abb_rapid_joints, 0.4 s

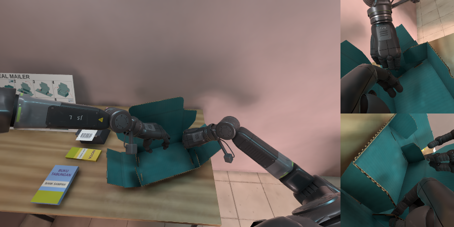R joints 7 48 -13 116 69 -61 -67, 415 -245 52, 46 -5 -89, 12 99 1, 0, tips 14 41 123, 17 52 125, 6 45 62, -10 43 56, -22 42 51. L joints 108 8 -128 95 -47 17 146, 403 -96 119, 0 -3 -100, -5 100 -3, 41, tips 15 -19 124, 24 -76 125, 6 -75 125, -10 -40 66, -22 -39 60. Torso joints 335. Base. Camera 76 -32 612, 69 -25 -68, -34 -94 0
T_ROB_R: MoveAbsJ [6.5,48.4,-13.2,115.7,68.7,-61.2,-67.0], vmax, fine, tool0;
T_ROB_R: g_MoveTo 0.0;
T_ROB_R: Set_thumb [14.1,40.8,123.2];
T_ROB_R: Set_index [16.8,52.0,124.9];
T_ROB_R: Set_middle [6.5,44.9,62.4];
T_ROB_R: Set_ring [-10.4,43.1,55.9];
T_ROB_R: Set_little [-22.0,41.8,50.6];
T_ROB_L: MoveAbsJ [108.3,8.1,-128.4,95.0,-46.5,17.5,146.0], vmax, fine, tool0;
T_ROB_L: g_MoveTo 41.4;
T_ROB_L: Set_thumb [14.9,-19.1,124.2];
T_ROB_L: Set_index [23.8,-75.8,125.5];
T_ROB_L: Set_middle [6.0,-75.3,125.5];
T_ROB_L: Set_ring [-9.9,-40.4,65.8];
T_ROB_L: Set_little [-21.6,-38.8,59.6];
Set_torso [334.8];
Set_base [0.0,0.0,0.0];

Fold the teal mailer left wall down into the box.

T_ROB_R: MoveAbsJ [6.6,48.3,-13.5,115.1,68.6,-61.3,-67.2], vmax, fine, tool0;
T_ROB_R: g_MoveTo 0.3;
T_ROB_R: Set_thumb [20.5,68.9,109.2];
T_ROB_R: Set_index [22.5,23.9,108.4];
T_ROB_R: Set_middle [6.5,44.9,62.2];
T_ROB_R: Set_ring [-10.5,43.4,55.8];
T_ROB_R: Set_little [-21.5,41.7,50.6];
T_ROB_L: MoveAbsJ [99.1,36.9,-117.7,105.6,-45.6,23.3,125.3], vmax, fine, tool0;
T_ROB_L: g_MoveTo 41.6;
T_ROB_L: Set_thumb [15.0,-18.4,124.2];
T_ROB_L: Set_index [23.8,-75.6,125.5];
T_ROB_L: Set_middle [6.0,-75.3,125.4];
T_ROB_L: Set_ring [-9.9,-40.4,65.9];
T_ROB_L: Set_little [-21.4,-38.7,59.5];
